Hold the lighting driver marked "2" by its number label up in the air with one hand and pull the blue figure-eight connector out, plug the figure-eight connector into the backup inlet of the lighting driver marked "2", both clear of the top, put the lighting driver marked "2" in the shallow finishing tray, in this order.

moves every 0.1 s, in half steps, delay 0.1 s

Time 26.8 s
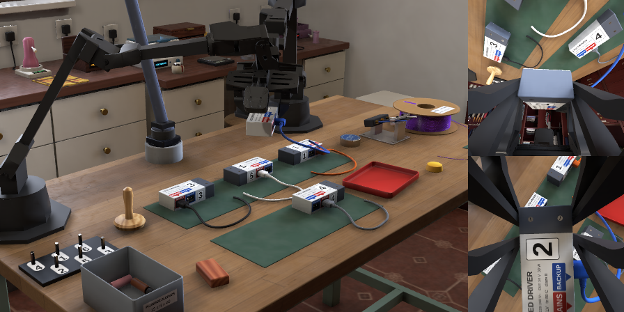C521 R517606592509591542598498482066 L519606596491584446597496477055

R444382429546502481500 L596484529487512506500
R422402429530502486500 L630480535485512507500
R414424446517500489500 L645490539483514508500
R423440461 L645502541486514508500
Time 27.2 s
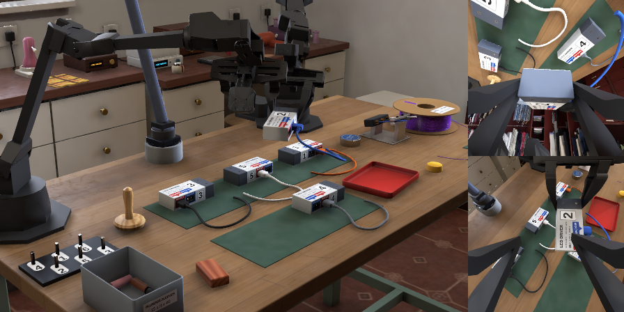C521 R510594580515578561598497480066 L533611601485583447594496467055

R447456478 L637518542489516509500
R470464491 L631530544493516511500
L630532545493518511500
L630536545493516511500
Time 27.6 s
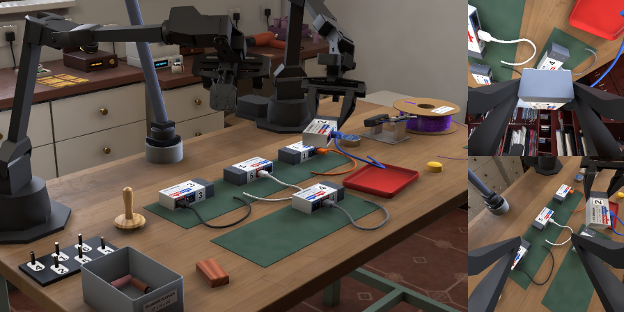C521 R503591575515577562598497480066 L556618608476581447590497456055

L632542539492516509500
L633544533491516507500
L628554529491516507500
L621558524491516507500
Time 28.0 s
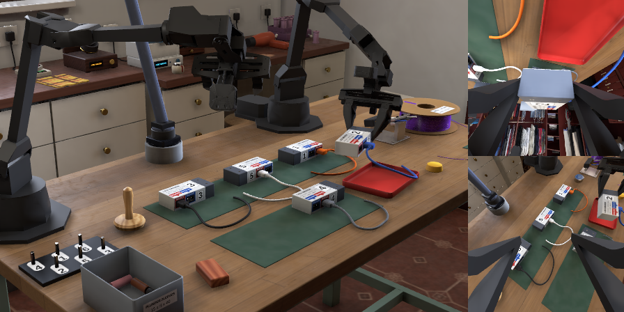C521 R502591575515577562598497480066 L577628616467579448584499445055

L600552518492512506500
L577538511492510503500
L547516501
hold
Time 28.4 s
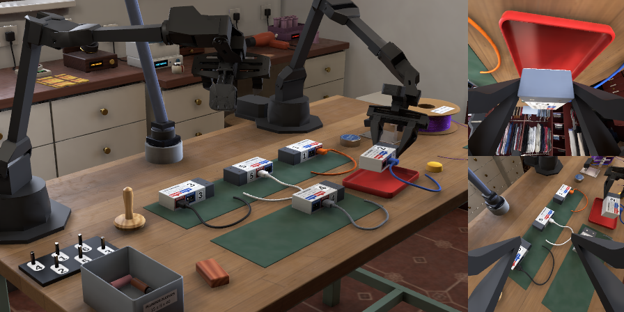C521 R502591575515577562598497480066 L593639621461577450580501439055

hold
L506480488
hold
hold
L504480489494500499500
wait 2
L502502493493502501500
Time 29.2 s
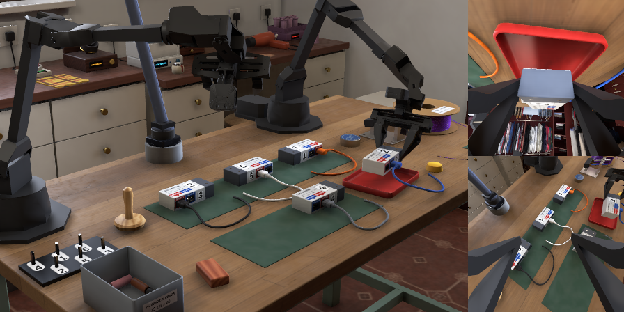C521 R502591575515577562598497480066 L594641621460577450579501439055

L498522497493506501500
L498538497493506501500
L499544498496504501500
L500538497
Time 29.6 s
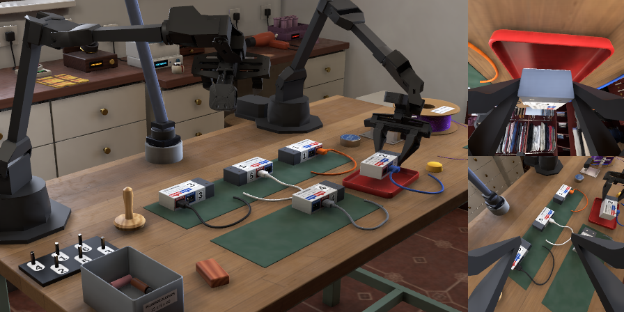C521 R502591575515577562598497480066 L593645621458576450577500436055

L503528498
L503512498
L503504498496498498511
L502504499498500497500
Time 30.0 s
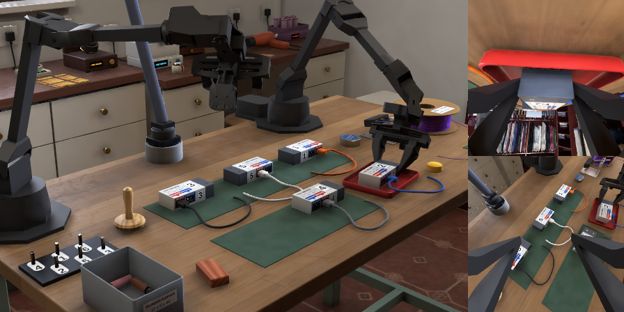C521 R502591575515577562598497480066 L593650621457575450576501436055

hold
hold
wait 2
L510468513
L519436528496500498500
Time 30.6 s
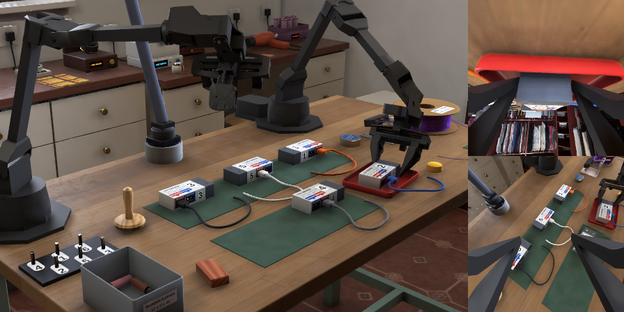C521 R502591575515577562598497480066 L593651621458575449577500436066

L531402549
L543376561
L536384558
L524404550
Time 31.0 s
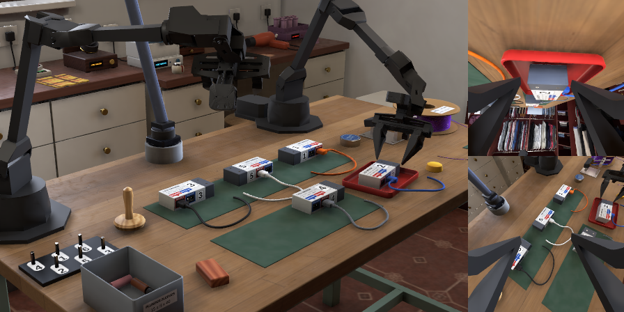C521 R502591575515577562598497480066 L596643628457575449576500436066

L511432530
hold
L501468504
hold
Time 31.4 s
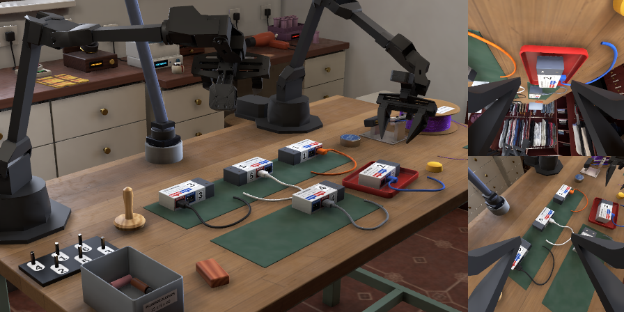C521 R502591575515577562598497480066 L599633634457575449577500436066

hold
hold
hold
hold
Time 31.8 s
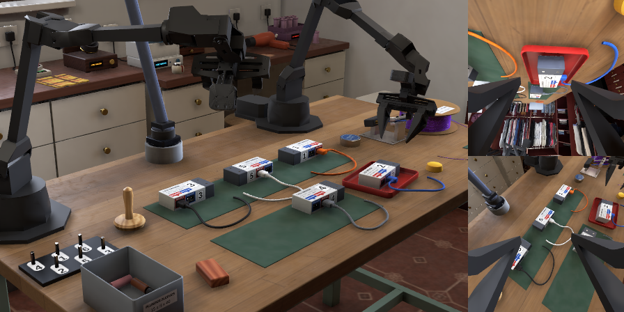C521 R502591575515577562598497480066 L599633634457575449576500436066

hold
hold
hold
hold
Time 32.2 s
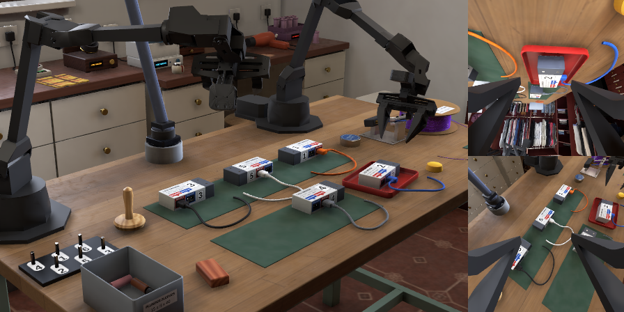C521 R502591575515577562598497480066 L599633634457575449576500436066

done
